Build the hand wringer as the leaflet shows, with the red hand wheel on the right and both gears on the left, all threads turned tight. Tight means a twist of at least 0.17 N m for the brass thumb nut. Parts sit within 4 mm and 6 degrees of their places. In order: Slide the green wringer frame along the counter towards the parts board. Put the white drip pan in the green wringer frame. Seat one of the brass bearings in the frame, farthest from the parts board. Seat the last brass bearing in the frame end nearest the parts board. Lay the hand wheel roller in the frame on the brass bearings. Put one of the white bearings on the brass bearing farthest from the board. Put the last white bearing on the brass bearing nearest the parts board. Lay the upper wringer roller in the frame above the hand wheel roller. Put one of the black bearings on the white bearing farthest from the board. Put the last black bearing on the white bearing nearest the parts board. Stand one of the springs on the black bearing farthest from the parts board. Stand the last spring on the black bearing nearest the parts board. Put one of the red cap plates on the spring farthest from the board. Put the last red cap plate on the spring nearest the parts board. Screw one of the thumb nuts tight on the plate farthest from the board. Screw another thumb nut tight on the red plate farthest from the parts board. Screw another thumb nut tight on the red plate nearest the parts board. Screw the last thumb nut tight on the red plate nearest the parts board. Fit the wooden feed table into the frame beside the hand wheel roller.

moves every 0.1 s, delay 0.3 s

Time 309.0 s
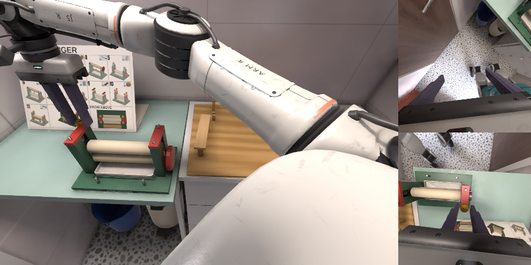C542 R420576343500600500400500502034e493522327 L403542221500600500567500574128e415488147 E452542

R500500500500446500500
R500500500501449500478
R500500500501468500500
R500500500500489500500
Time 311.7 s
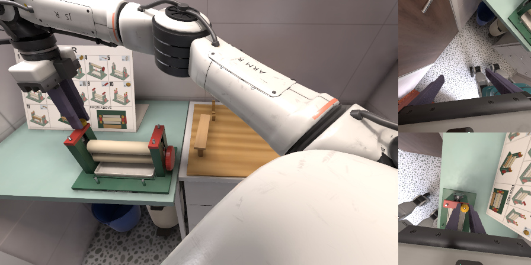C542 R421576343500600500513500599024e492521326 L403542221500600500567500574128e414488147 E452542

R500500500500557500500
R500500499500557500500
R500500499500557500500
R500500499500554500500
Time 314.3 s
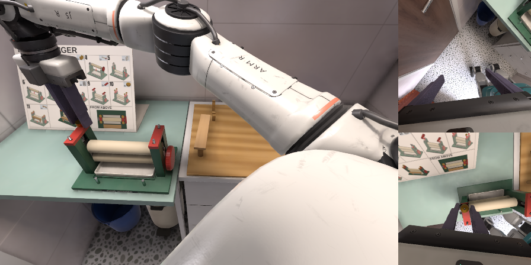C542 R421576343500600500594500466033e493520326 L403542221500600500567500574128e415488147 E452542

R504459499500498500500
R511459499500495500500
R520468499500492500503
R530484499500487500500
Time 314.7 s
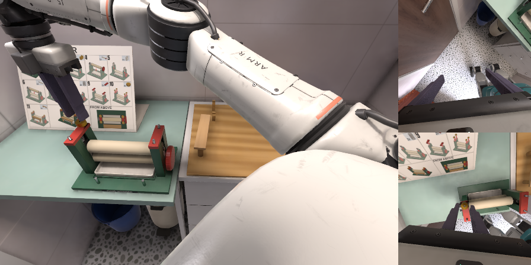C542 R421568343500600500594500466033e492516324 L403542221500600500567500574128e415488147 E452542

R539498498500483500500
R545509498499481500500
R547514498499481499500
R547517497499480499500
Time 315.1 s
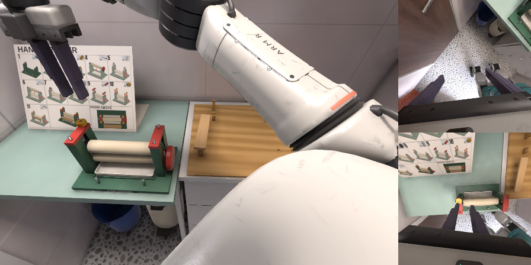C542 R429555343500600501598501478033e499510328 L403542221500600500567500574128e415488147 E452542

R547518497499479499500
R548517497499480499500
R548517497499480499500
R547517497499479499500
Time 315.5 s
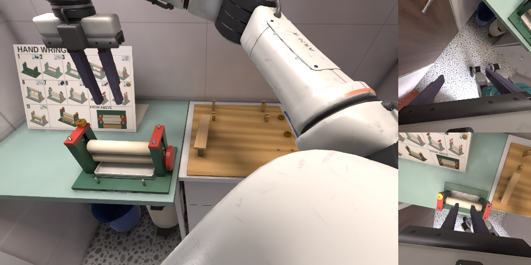C542 R449559342499600501600501507036e521513341 L403542221500600500567500574128e415488147 E452542

R547517497499479499500
R548517497499480499500e547511500
R548517497500480499500e547512497
R547516497500480499500
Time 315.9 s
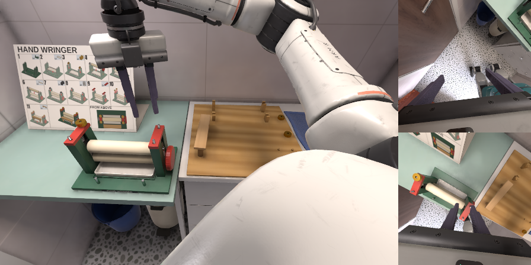C542 R472567341499600501591501541036e547521347 L403542221500600500567500574128e415488147 E452542

R547517497499480499500
R547517497499480499500
R547516497500480499500
R547516497500480499500
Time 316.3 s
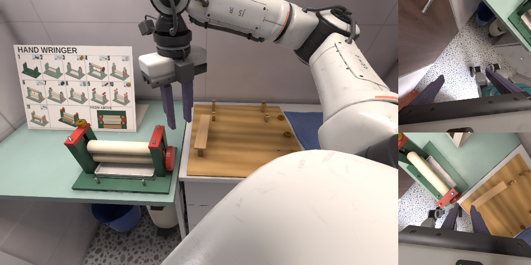C542 R490574340499600501577500563036e563526346 L403542221500600500567500574128e414488147 E452542

R547516498499480499500
R547516498499480499500
R547516497500479499500
R547516497500479500500e539517460
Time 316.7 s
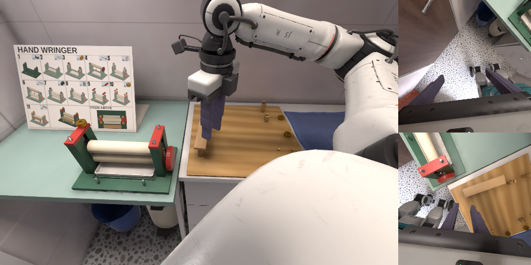C542 R510581339499600501555500584036e583533338 L403542221500600500567500574128e414488147 E452542

R547515497500480500500e536519457
R547516498500480499500e532515455
R547517497500480499500e530503450
R547516497500480499500e527494447
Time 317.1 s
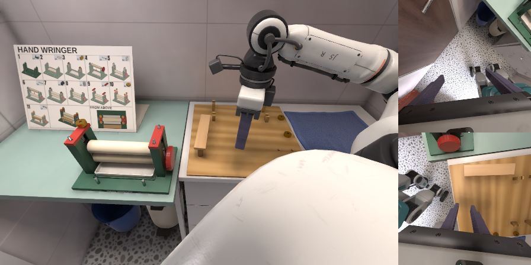C542 R531588338499600500526500596036e602540323 L403542221500600500567500574128e414488147 E452542

R547515497500479499500e520497450
R547515498500479499500e516503450
R546515498500480500500e510506454
R541514498500482500500e507503460
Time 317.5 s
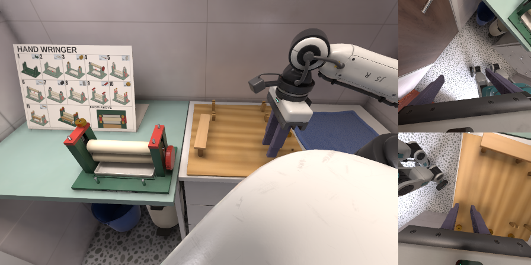C542 R551595337499600500497500600036e616542301 L403542221500600500567500574128e415488147 E452542

R535513498500484499500e504504469
R524511499501489499500
R513510499500494499500
R506506500
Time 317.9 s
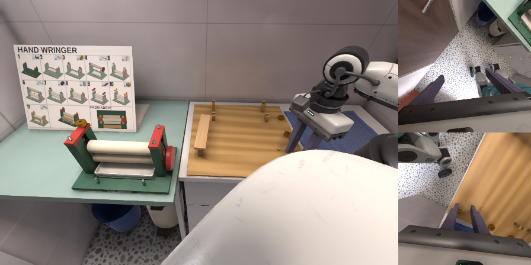C542 R571602336499600500468500595036e621544281 L403542221500600500567500574128e414488147 E452542

hold
hold
hold
hold
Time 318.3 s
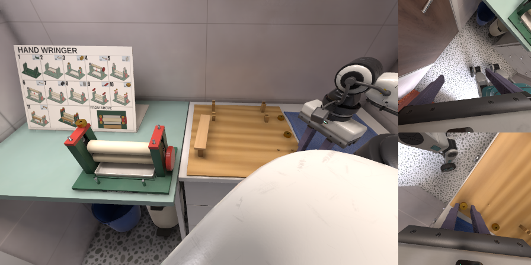C542 R578606336500600500457500591036e622545275 L403543221500600500567500574128e414488147 E452542

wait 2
R500506498
R501511497
R501511498
R500509500
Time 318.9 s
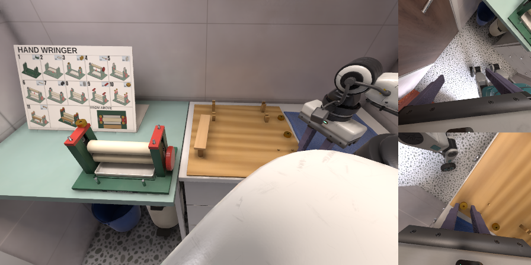C542 R578606336500600500458500591036e622545275 L403543221500600500567500574128e414488147 E452542

hold
R500501500
hold
R500500500500500500476
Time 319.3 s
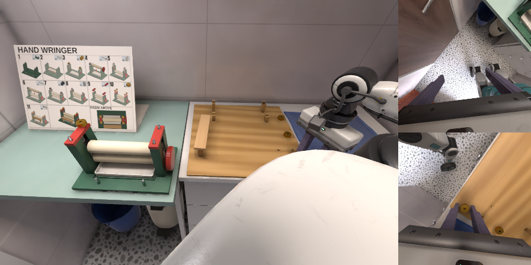C542 R578611335500600500458500591036e622545274 L403543221500600500567500574128e414488147 E452542

hold
hold
hold
hold
hold
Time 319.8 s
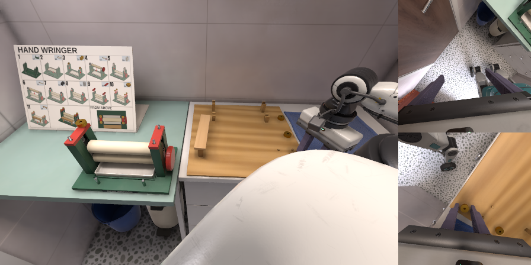C542 R578611335500600500458500591036e622545274 L403543221500600500567500574128e414488147 E452542

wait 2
R499491500
R497483500500498500500e501501501
R489481499500494500500
R478483499500491500500
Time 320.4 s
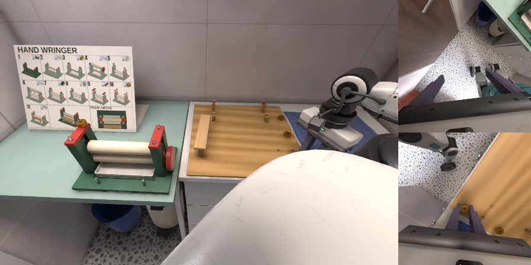C542 R578610335500600500458500591024e622545274 L403543221500600500567500574128e414488147 E452542

R467485499500486500500
R459486499500482500500
R455485499500480500500e493487542
R453485498499480501500
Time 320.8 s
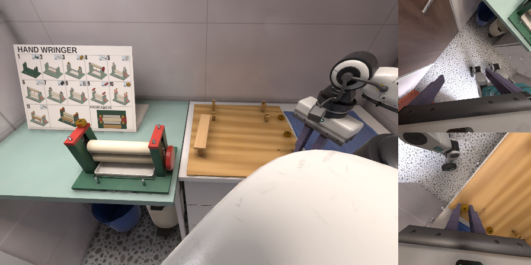C542 R572602335500600500449500586024e622544278 L403542221500600500567500574128e415488147 E452542

R452485498499479501500
R453485499500479501500
R453485499500480500500
R453484498500480500500
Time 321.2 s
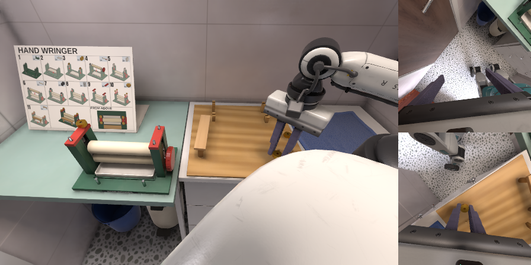C542 R552596334500600500425500567024e618540296 L403543221500600500567500574128e414488147 E452542

R453484498500479501500
R453485499500479501500
R453485499500480501500
R453485498500480501500
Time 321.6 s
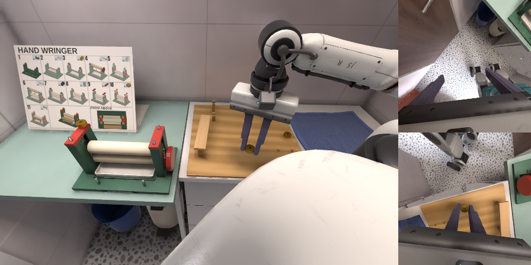C542 R531589333501600500408500540024e606538319 L403543221500600500567500574128e414488147 E452542

R453485498500480500500
R453484499500480500500
R453484499500479501500e451490520
R454485499500479501500e452486514
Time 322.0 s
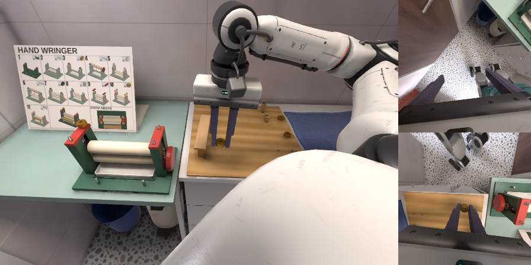C542 R511583332500600500401500510024e586535337 L403543221500600500567500574128e414488147 E452542

R454485498501480501500e453489511
R453484498501480501500e450488507
R453485498500480501500e455480502
R453485499500480501500e457478498
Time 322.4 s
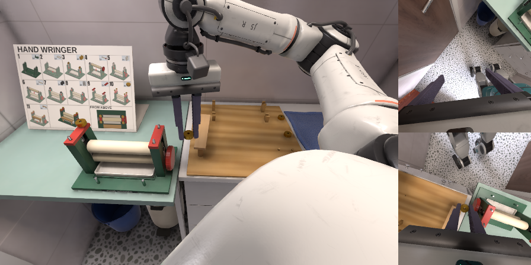C542 R491575331500600500402500479024e563530346 L403542221500600500567500574128e415488147 E452542

R453484499500479501500e458479495
R453485499501479501500e457478491
R453485499501480501500e459482489
R454485499500480501500e459480485
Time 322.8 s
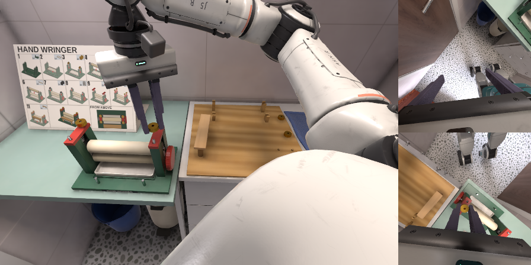C542 R470568330500600499413500450024e542523347 L403542221500600500567500574128e415488147 E452542

R454485499500480501500e459482482
R453484499501480501500
R453485499501479501500
R454488500501480501500
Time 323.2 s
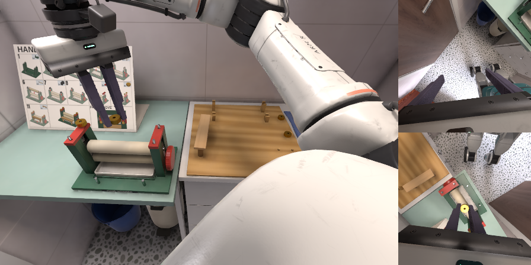C542 R450562330501600499433500426024e523514342 L403542221500600500567500574128e415488147 E452542

R458498500501487501500
R464510500501493501500
R475525500501494501500
R485534501500493501500
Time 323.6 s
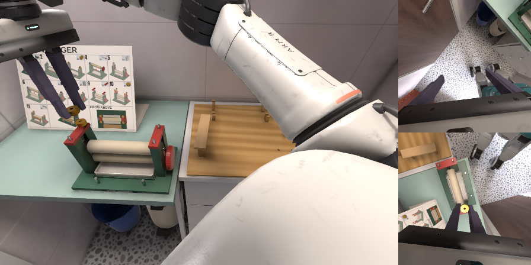C542 R430556329501600499457500410024e503510331 L403542221500600500567500574128e415488147 E452542

R493532502500493501500
R498523502500493501500
R500511501500495501500
R501503500
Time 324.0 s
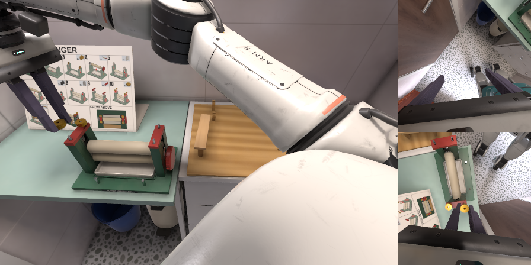C542 R420567328500600500467500406024e493515325 L403542221500600500567500574128e415488147 E452542

hold
hold
hold
hold
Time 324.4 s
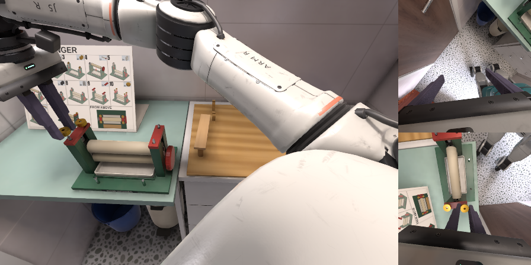C542 R420571329499600500472500404024e494518327 L403542221500600500567500574128e415488147 E452542

hold
R499501500
R499502502
R500504502500500499500
R500505501
R500506500
R500506500
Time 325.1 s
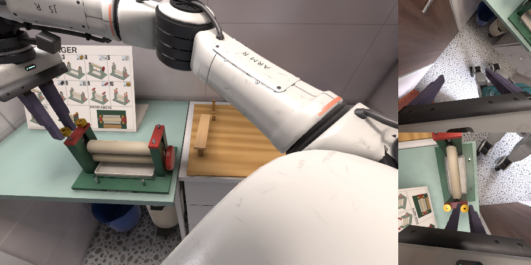C542 R420572329500600500472500404024e494518327 L403542221500600500567500574128e415488147 E452542

R500505500
R500504500
hold
hold
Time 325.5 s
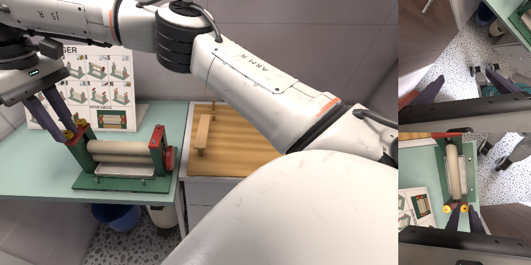C542 R420575329500600500472500404024e494520327 L403542221500600500567500574128e415488147 E452542

R500501500500524500500
R500501500500549500500
R500501500500558500500
R500501500500558500500
